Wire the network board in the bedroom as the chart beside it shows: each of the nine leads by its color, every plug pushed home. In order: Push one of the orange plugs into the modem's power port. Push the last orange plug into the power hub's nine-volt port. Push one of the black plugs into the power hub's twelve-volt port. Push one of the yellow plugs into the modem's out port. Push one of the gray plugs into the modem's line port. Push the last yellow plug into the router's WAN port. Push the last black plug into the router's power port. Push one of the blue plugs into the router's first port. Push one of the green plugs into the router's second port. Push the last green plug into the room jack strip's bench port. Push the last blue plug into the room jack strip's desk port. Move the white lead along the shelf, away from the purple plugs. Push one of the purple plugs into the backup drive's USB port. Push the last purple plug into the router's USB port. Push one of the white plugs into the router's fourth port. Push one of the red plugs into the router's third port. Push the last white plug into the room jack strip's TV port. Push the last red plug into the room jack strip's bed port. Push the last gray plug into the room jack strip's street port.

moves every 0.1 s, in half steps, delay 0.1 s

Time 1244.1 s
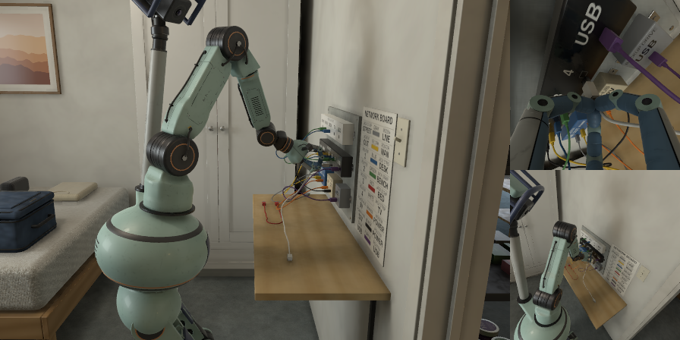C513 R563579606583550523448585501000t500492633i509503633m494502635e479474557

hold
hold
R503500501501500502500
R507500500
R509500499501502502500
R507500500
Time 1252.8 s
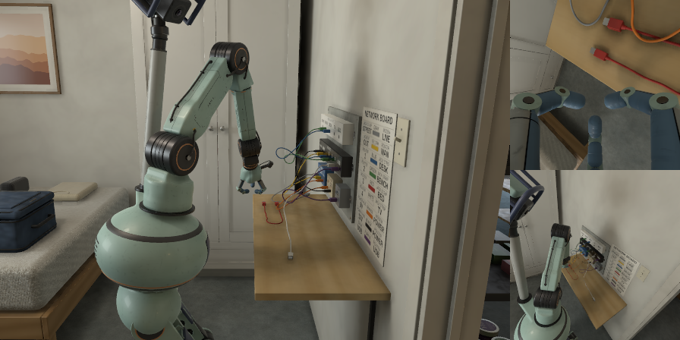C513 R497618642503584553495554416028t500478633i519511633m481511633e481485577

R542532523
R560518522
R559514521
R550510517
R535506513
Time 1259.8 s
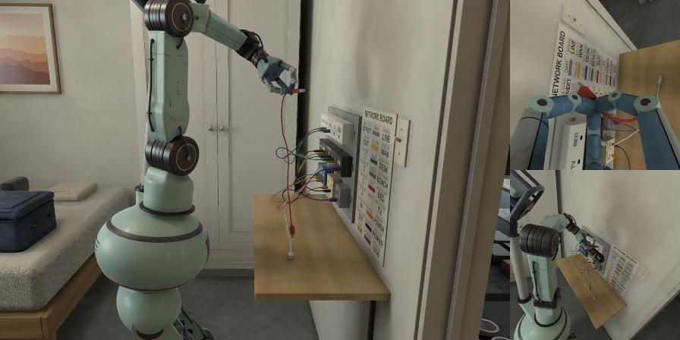C513 R529509556559561446450579534000t500492631i508502633m492503633e443460520

R479478449501508490500
R478484464502504492500
R482488473503504493500
R487492480
R492496488502502499500
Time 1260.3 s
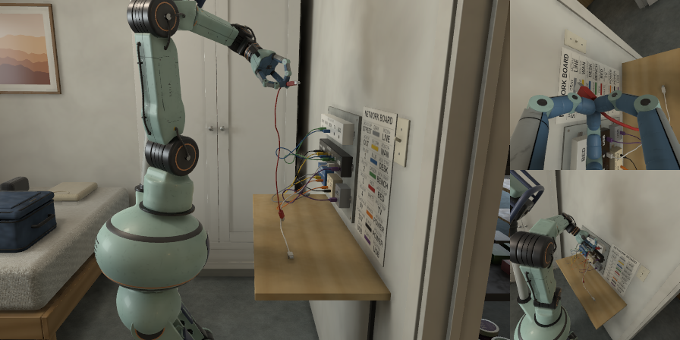C513 R524504545560557444458582538000t500492631i508502633m492503633e435462511

hold
hold
hold
hold
hold
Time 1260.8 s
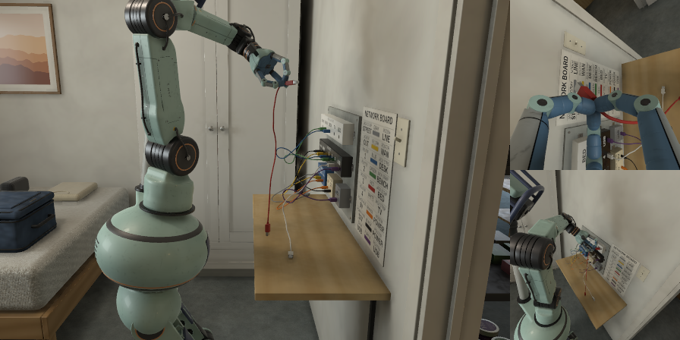C513 R523504544560557444458582539000t500492631i508502633m492503633e434462509

hold
hold
hold
hold
hold
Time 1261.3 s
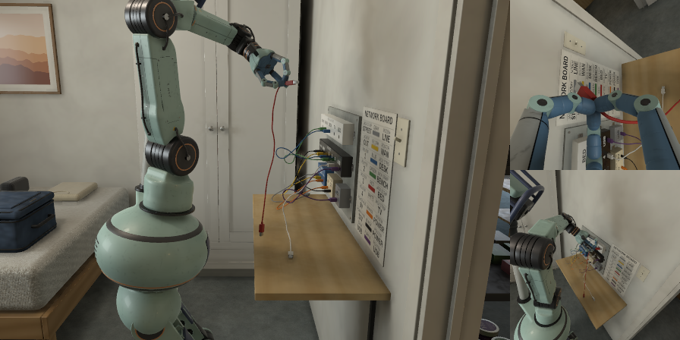C513 R523504544560557444458582539000t500492631i508502633m492503633e434462509

hold
hold
hold
hold
hold
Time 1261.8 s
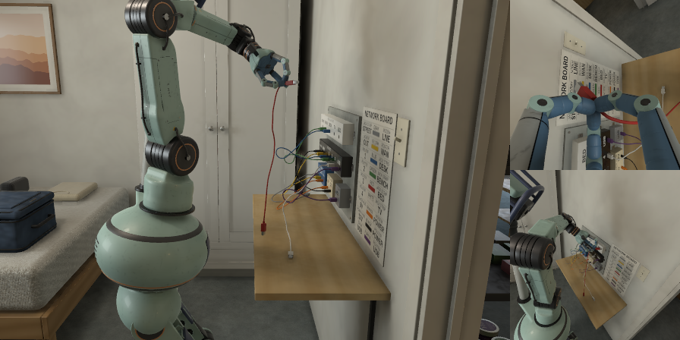C513 R523504544560557444458582539000t500492631i508502633m492503633e434462509

hold
hold
hold
hold
hold
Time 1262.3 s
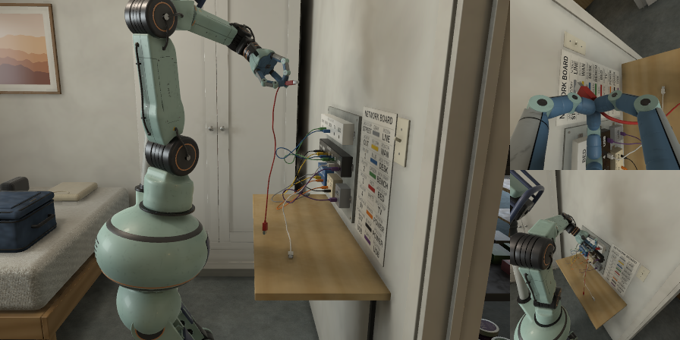C513 R523504544560557444458582539000t500492631i508502633m492503633e434462509

hold
hold
hold
hold
hold
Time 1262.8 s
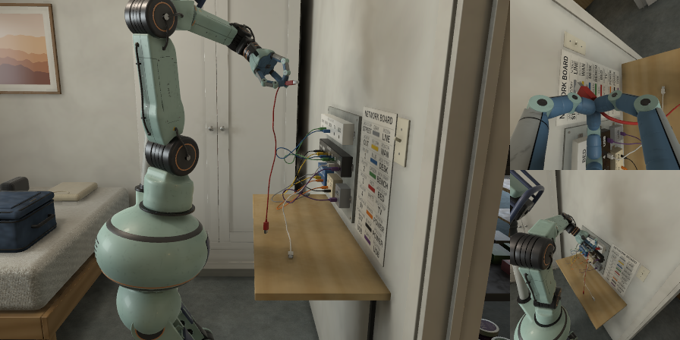C513 R523504544560557444458582539000t500492631i508502633m492503633e434462509

hold
hold
hold
hold
hold
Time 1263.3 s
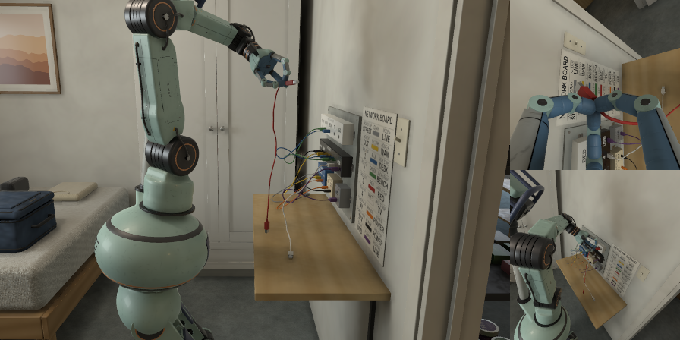C513 R523504544560557444458582539000t500492631i508502633m492503633e434462509

hold
hold
hold
hold
hold
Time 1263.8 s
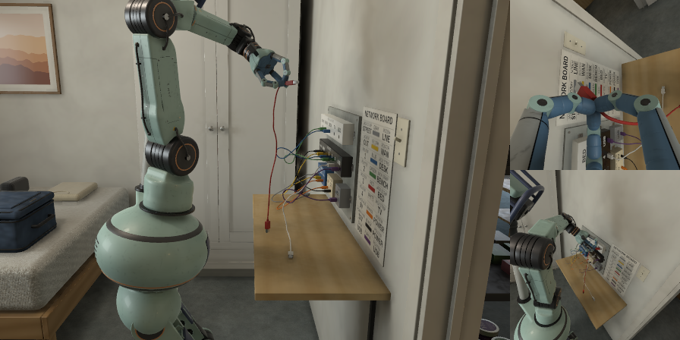C513 R523504544560557444458582539000t500492631i508502633m492503633e434462509

hold
hold
hold
hold
hold
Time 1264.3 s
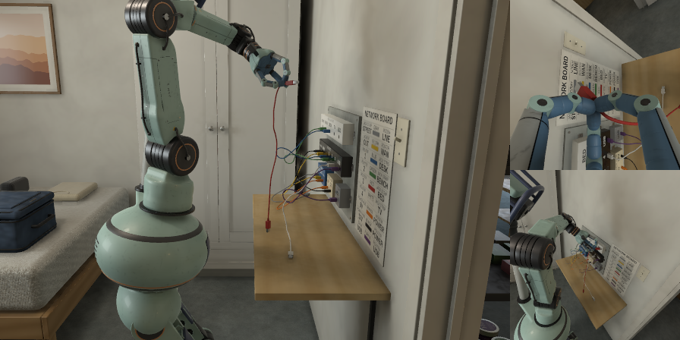C513 R523504544560557444458582539000t500492631i508502633m492503633e434462509

hold
hold
hold
hold
hold
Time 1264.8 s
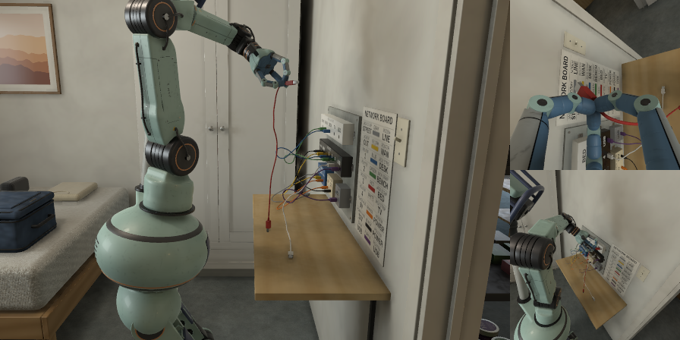C513 R523504544560557444458582539000t500492631i508502633m492503633e434462509

hold
hold
hold
hold
hold
hold
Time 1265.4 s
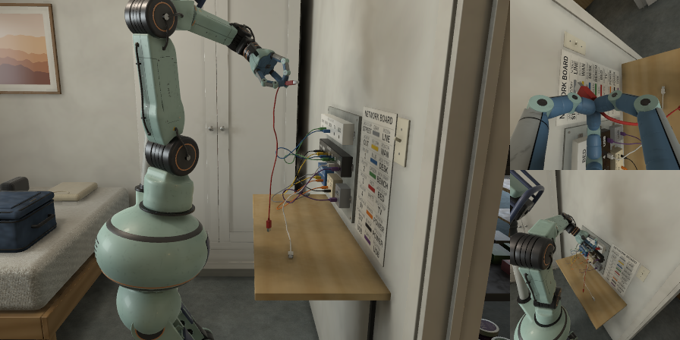C513 R523504544560557444458582539000t500492631i508502633m492503633e434462509

R500524500
R501554504
R499578524
R498592547
R499592570
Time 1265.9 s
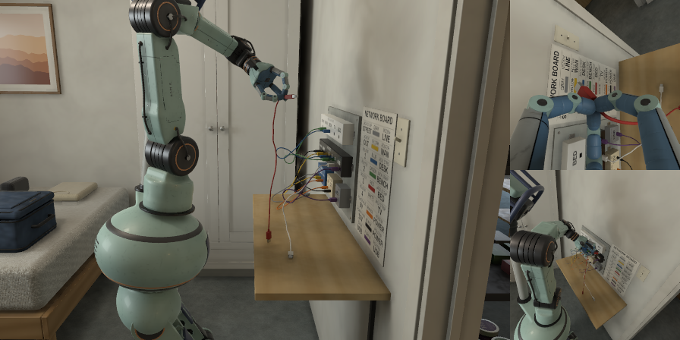C513 R523516548560557444458582539000t500492631i508502633m492503633e436462512

R500588587
R501582593503496501500
R507578594504490502500
R516572593504482507500
R522570595506472508500
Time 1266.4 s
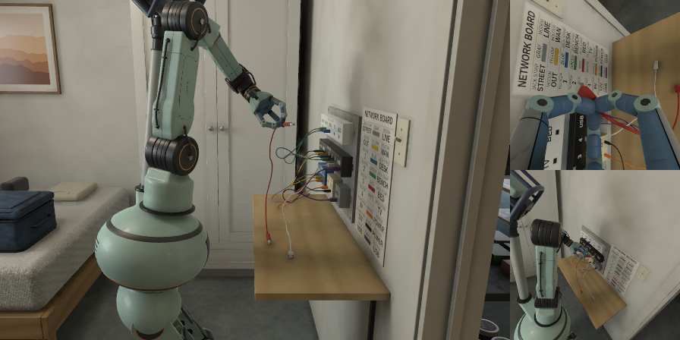C513 R524539571562558447456582537000t500492631i508503633m492503633e452461533

R524570597507464507500
R524570597507462507500
R522568595507462507500
R524568597507462507500
R524568594506462506500
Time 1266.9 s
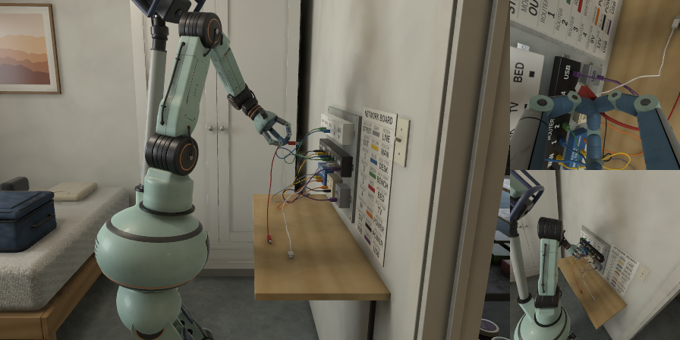C513 R530559598571564470441577525000t500492631i508502633m492503633e460465550

R530570593506460506500
R552568578505462504500
R575560558504468502500
R595544531503478501500
R603528511503486498500
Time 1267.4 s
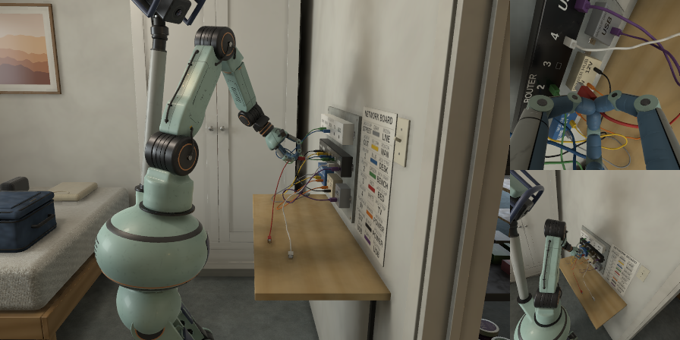C513 R544577618573568494433574508000t500492631i508502633m492503633e469473565

R587512500503492498500
R561500498
R529496497501498497500
R511496498
hold
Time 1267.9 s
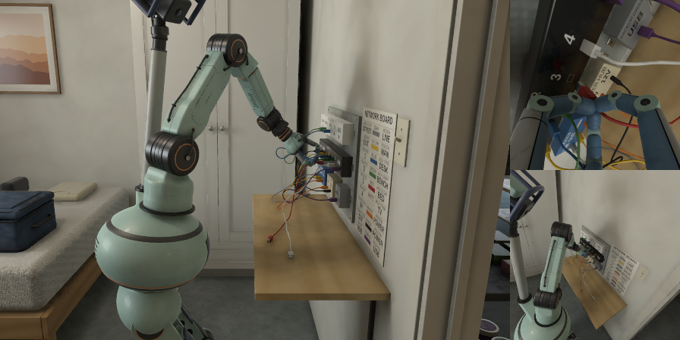C513 R560580619574567498433574506000t500492631i508503633m492503633e478478568

hold
hold
hold
hold
hold
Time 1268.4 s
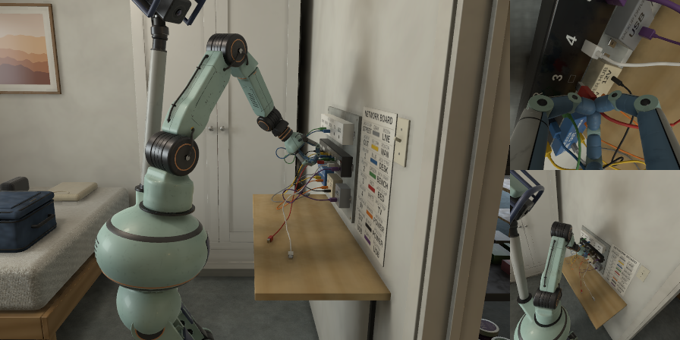C513 R561580619574567498433574505000t500492631i508503633m492503633e478478567

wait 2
R507500500499500498500
R513502501499500496500
R516502502498498494500
R513502501498498494500
R510500501
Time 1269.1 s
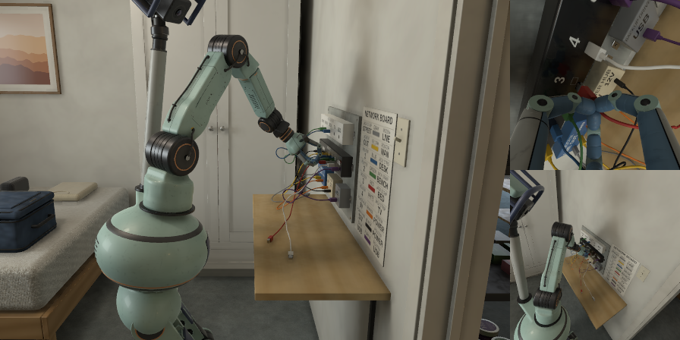C513 R563580619576565498435576505000t500492631i508503633m492503633e479479568

R507500500499500498500
R507500500
R507500500
R507500500
R504500499
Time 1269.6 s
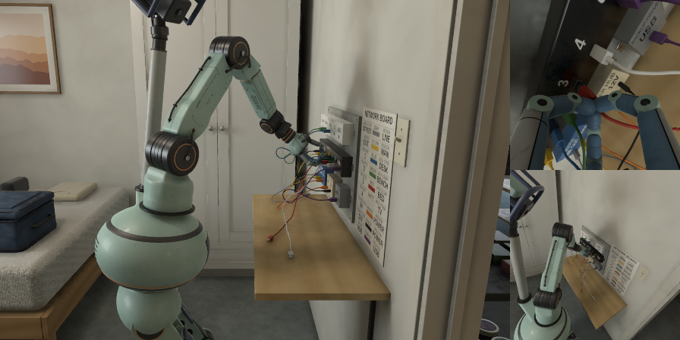C513 R565580619577563498437577504000t500492631i508503633m492503633e480480569

hold
hold
hold
R506500501
R508500502
R512500499
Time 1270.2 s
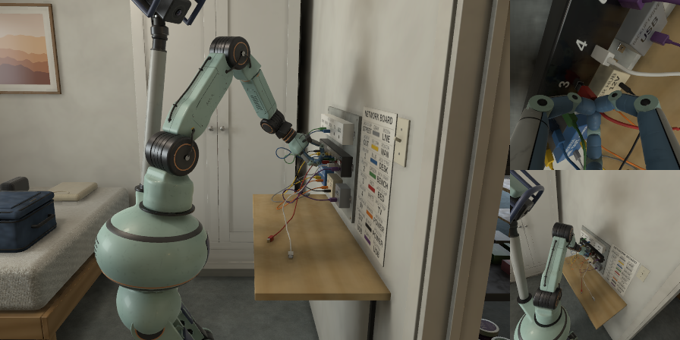C513 R566580619577563498437577504000t500493631i508503633m492503633e481480569

R514498500
R517500501
R517500501
R519500500
R522500500
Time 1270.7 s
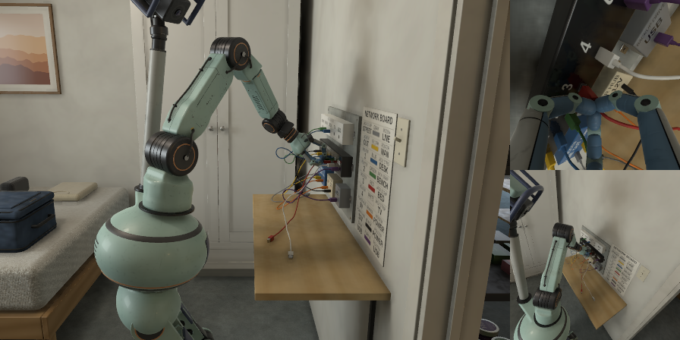C513 R567579619577564498436577504000t500493630i508503633m492503633e481480569

R519502500
hold
hold
R506502501
R498502501
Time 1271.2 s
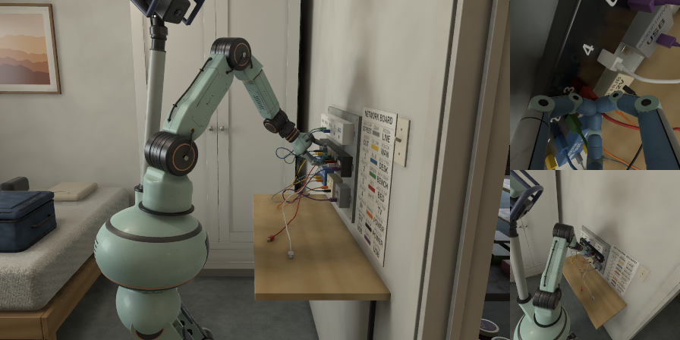C513 R569579619577564498436577504000t500494630i508504633m492504633e482481569

R494502502
R491502501
hold
hold
Rt500511492i481491482m519491483
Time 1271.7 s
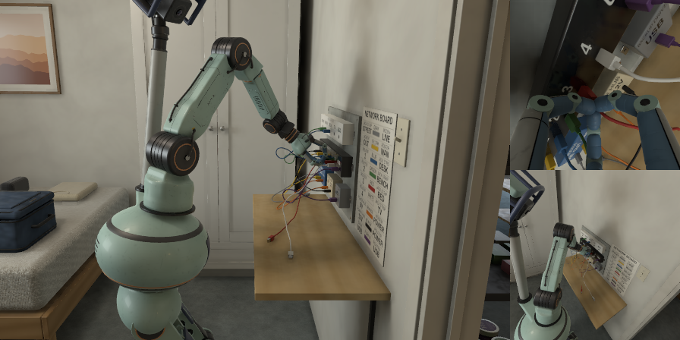C513 R568580619577563498437577504000t500492631i508502634m492503633e481480569

hold
Ri481491483m519491484
Rt500505495i487495488m512495489
Rt500494500i501502496m499502496
Rt500486503i510508499m490508499
Rt500486503i512510500m488510500
Rt500491501i512509501m489508502
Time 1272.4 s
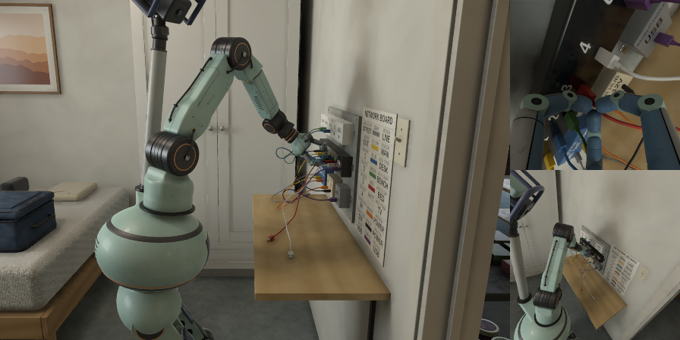C513 R567580619577563498437577504013t500484633i512506631m488506631e481480569

Ri505504501m495503501
Ri501501500
hold
hold
R494498499i500499500
R478486500
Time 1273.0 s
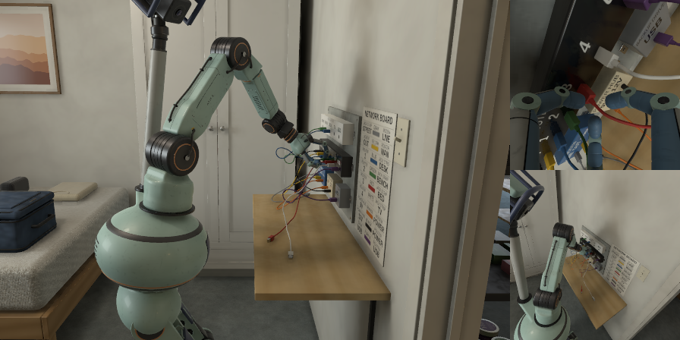C513 R567580619577563498437577504028t500478632i519512632m481511633e481480569

R457470497500502500500
R432460480501510502500
R414462461502518503500
R410474437504528507500
R415490419506534508500
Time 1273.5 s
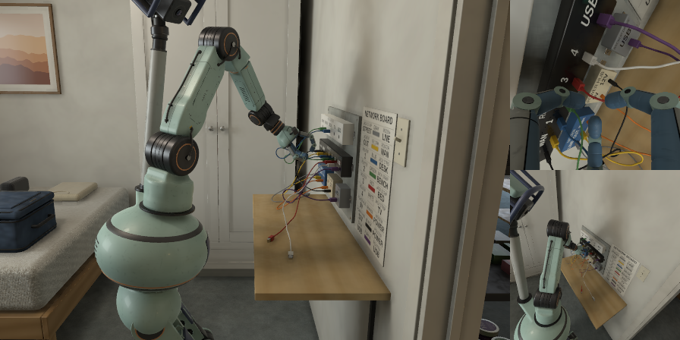C513 R551572613576565492436576511028t500478632i519511632m481511633e472473563

R425504408504538509500
R433512403504540509500
R443524399505544511500
R453536399504546514500
R466554398504546514500
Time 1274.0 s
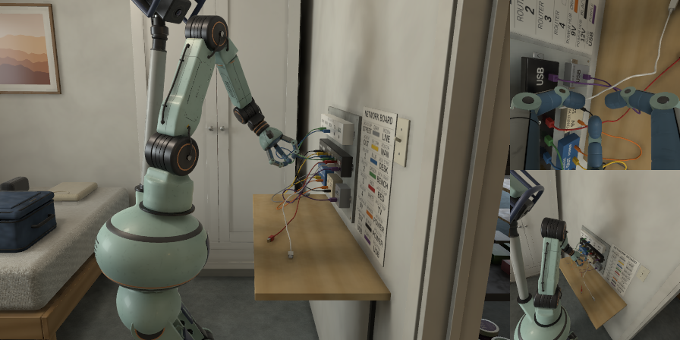C513 R532574587564571471439570537028t500478632i519511632m481511633e464467553

R479568403504546514500
R491576407502546513500
R500582413503544512500
R506586415505544511500
R511586418507546510500
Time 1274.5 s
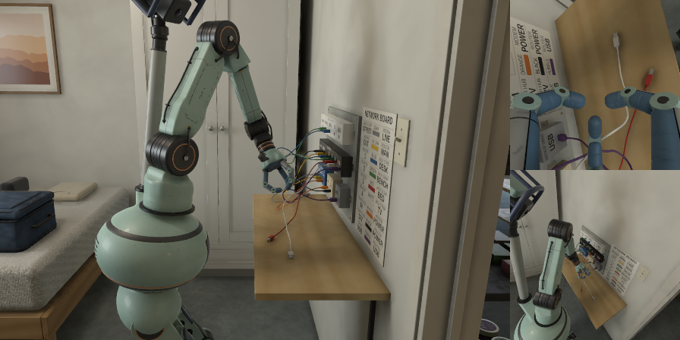C513 R528594562539579452453562563028t500478632i519511632m481511633e472470555

R515590421507550507500
R515592425508550504500
R511592433506552501500
R506586443503552501500
R502568460500540500500
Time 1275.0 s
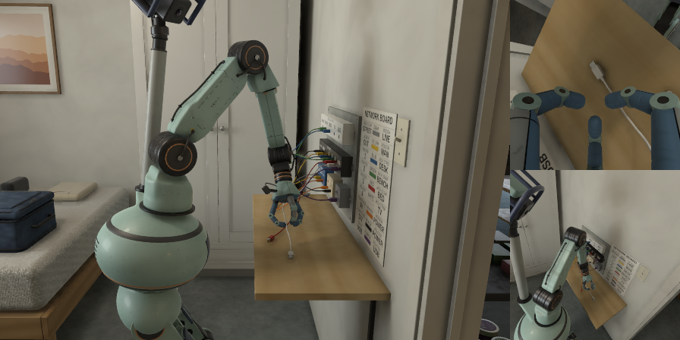C513 R530619541510583445485556582028t500478632i519511632m481511633e495484558

R502546477500528500500
R501524490500514500500
hold
hold
hold
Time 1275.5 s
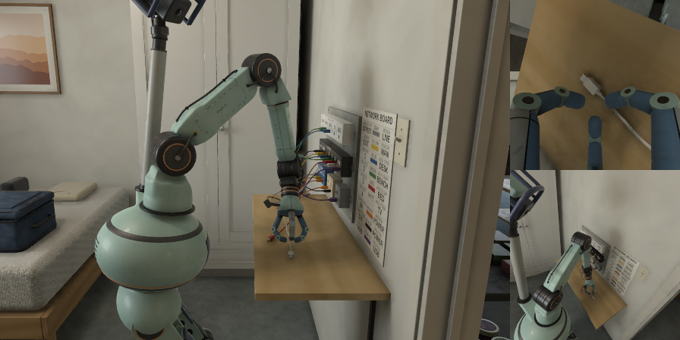C513 R530628537500583444500556583028t500478632i519511632m481511633e505493558

R501508487500510500500
R501516476499518498500
R500528474500514500500
R500534481500506500500
R499530488
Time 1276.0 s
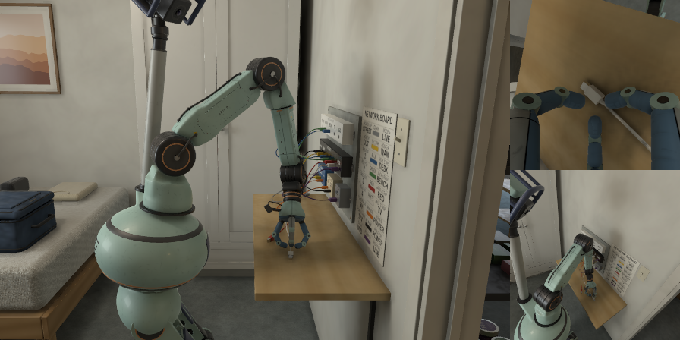C513 R530632532495583444507556583028t500478632i519511632m481511633e508496556

R499520496
R499510498
hold
Ri500502501
Rm500502501
Rt500505500i496500501m504499501
Ri496499501
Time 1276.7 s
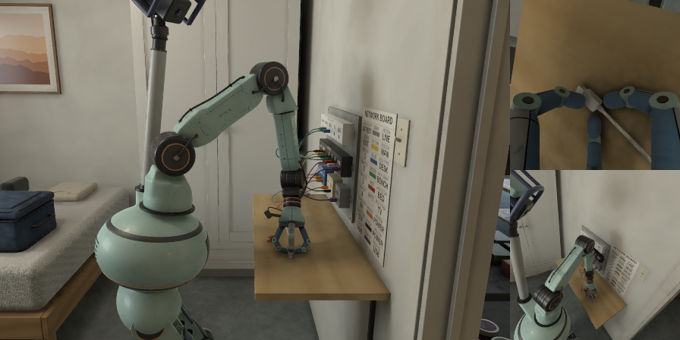C513 R530635532495583444508556583027t500478632i519510632m481510632e511500556

R502506499m504499500
R500506500t500504500i495499500m505499500
R501506502i495499500m505499500
R501508502t500503500i495500500
R499508503t500499500i495500500m505499500
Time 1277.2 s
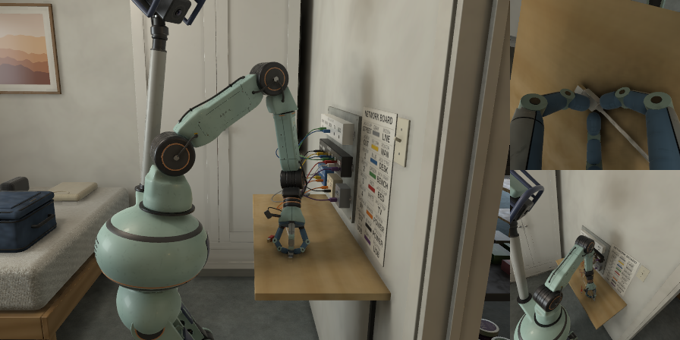C513 R530636532495583445508556583016t500484632i515506632m486507632e511500556

Ri499502500m505499500
hold
R500508500i498502500m501501500
R500506500t500504498i494500498m504500497
R500502500
R500496500
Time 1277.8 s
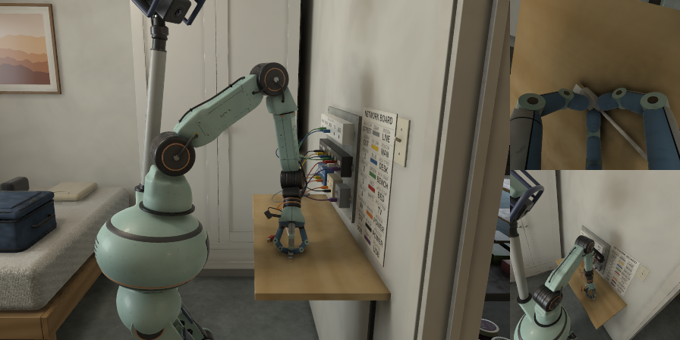C513 R530636532495583444508556583012t500483632i513504632m489504632e511500557

R499482498t500502500m504499498
R499466498t500502500i496499498m504498499
R500458500i496498498m505498498
R500458500t500503499i495498497m506497497
R500468500t500503498i493497496m506497496
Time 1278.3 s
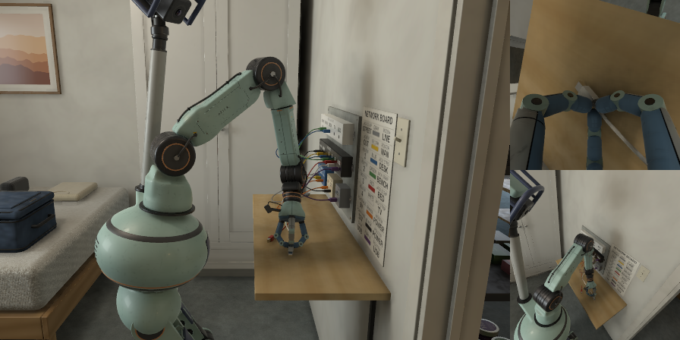C513 R530630532495583444508556583005t500488631i509504631m492504631e508495555

R500480500t500504499i492497496m507497496
R500490500t500503499i492497495m508497495
Rt500503499i491497494m509497494
Rt500504498i490497493m511496493
Ri489496493
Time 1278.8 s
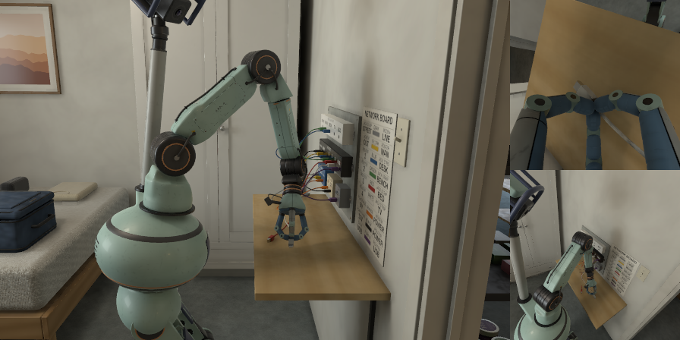C513 R530625532495583444508556582002t500491630i509503631m492502631e505491554

R501496502500498500500t500504498i488496492m512495492
R503476512500490500500t500505497i487495491m513495491
R505450526502478499500t500506497i486495490m514495490
R509424542502464499500t500506496m514494489
R511404560500454500500t500507496i485494489m515494489
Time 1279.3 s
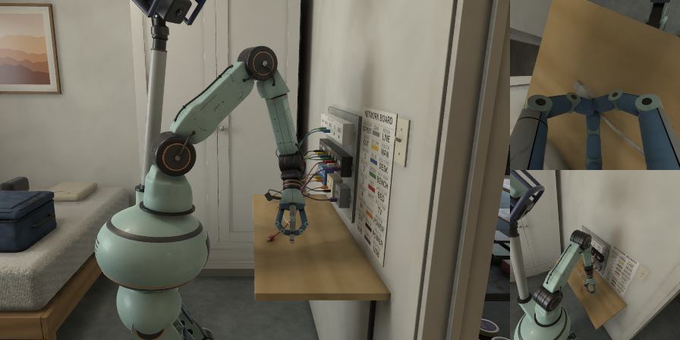C513 R531619535500583444501556583001t500492630i509502632m492502632e500487554

R511400572499448498500t500508495i484493487m516493487
R511404579496446498500m517493487
R512408583494446499500t500509494i483493486m518492486
R512412588496444498500i482492485m518492485
R512416590496444498500t500510493i481492484m519491484
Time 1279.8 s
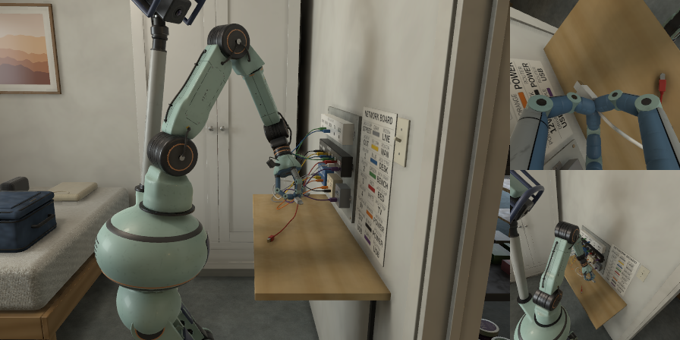C513 R535594554527582449464557574001t500492630i509502633m492502633e478472553

R511418593495444496500
R514422597495444496500
R514426597497444495500
R520430599497444495500
R525434599496446493500
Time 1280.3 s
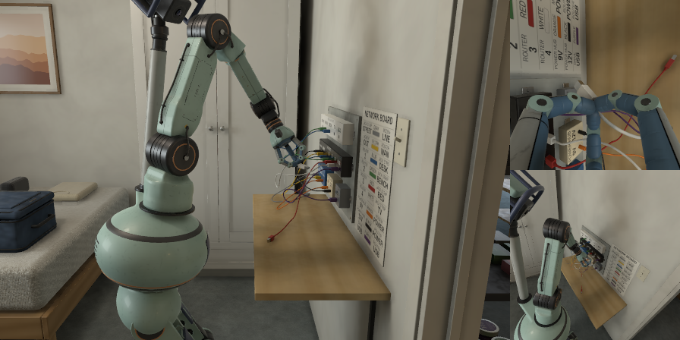C513 R539572581552579467434561543001t500492631i508502633m492502633e465466548

R536436598494446492500
R546442594494448492500
R560450587496452491500
R567458576498460489500
R561474546499476491500
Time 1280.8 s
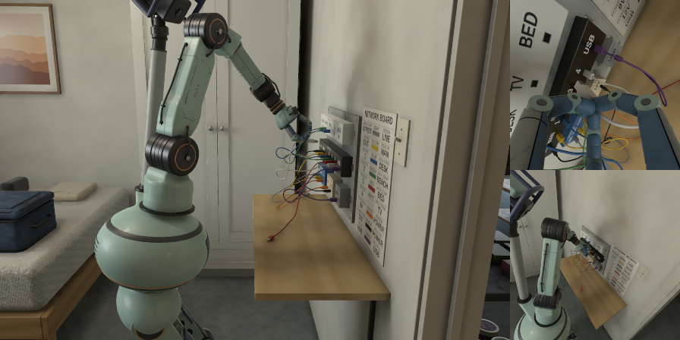C513 R550555607567574493426567505001t500492631i508502633m492502633e465466550

R551488519499488496500
R529498505501496497500
R512500499
hold
hold
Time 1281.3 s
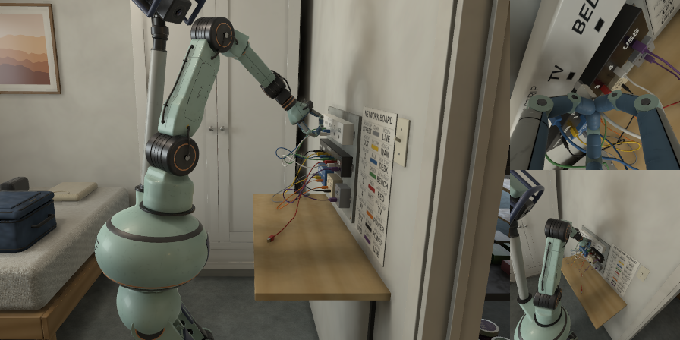C513 R561551614570571500429570495000t500492631i508502633m492502633e468468553

Rt500511492
hold
R504500499m520491483
R509498499498500501500i481491483
R512498499497498499500
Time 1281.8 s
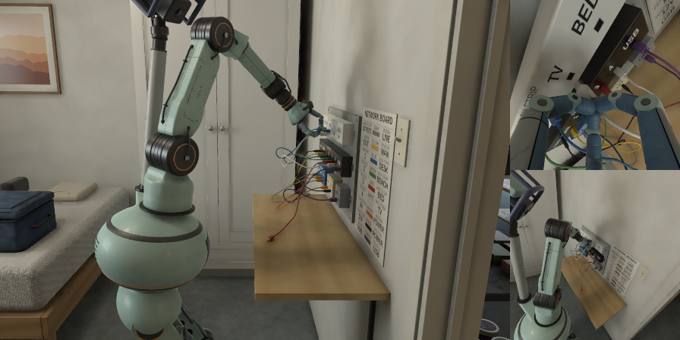C513 R561552614570571500429570495000t500492631i508502633m492502633e469468553

R513498501497498499500
R510500501
R509500499
R507500500
R504500499
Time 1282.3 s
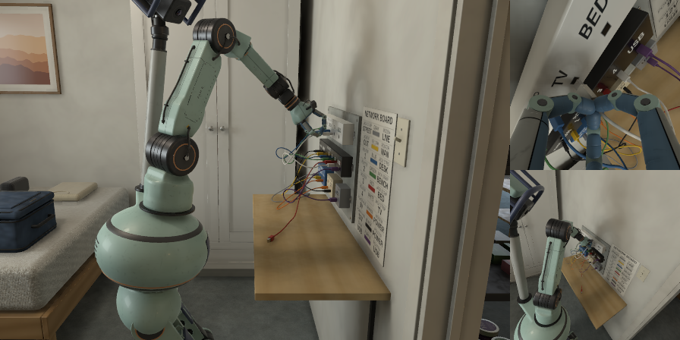C513 R564551614570571499429570494000t500492631i508502633m492502633e470469554

R504500499
R507498500
Ri481492484
Rt500507495i485494489m515493488
hold
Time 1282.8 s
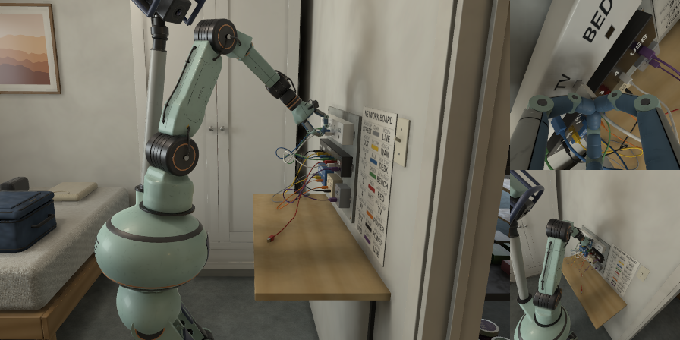C513 R566551614570571499429570494000t500492631i508502633m492502633e471469554

Rm516493488
Rt500508494i484494487m516493487
R503502501501500497500i484493487
R506504501500500493500m517492486
R508502502t500509493i482492485m518491485
R512502499t500511492i481491484m520491483
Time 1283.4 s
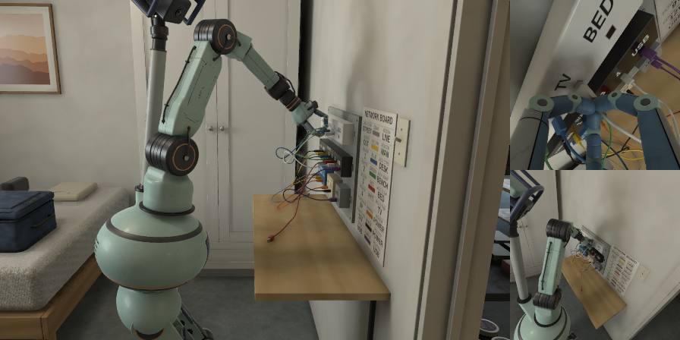C513 R566551614572569500431572494000t500492631i508502633m492502633e471469554

R516500499i481491483
R516500499
R517500501m520490482
R520502501i480490483
R519502500
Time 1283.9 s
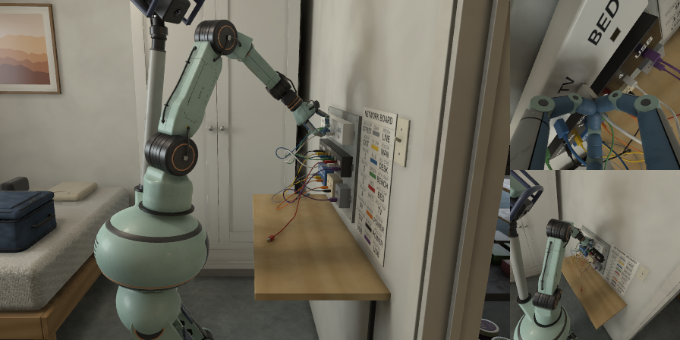C513 R568551614572569499431572494000t500493631i508503633m492504634e472470555

R516502499
hold
R512502499
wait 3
R504504499
R497504499
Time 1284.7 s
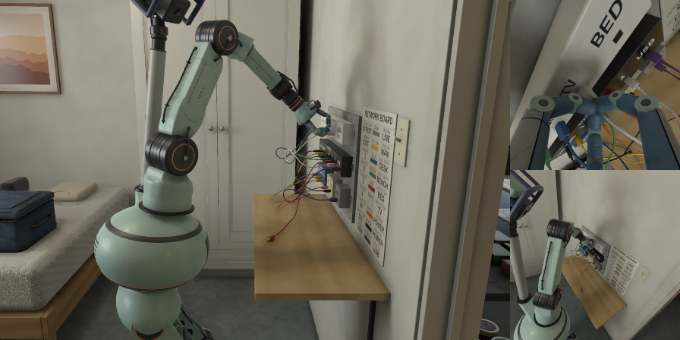C513 R568551614572569499431572494000t500493631i508503633m493504634e472470555

R493504500
R490504499
hold
hold
hold
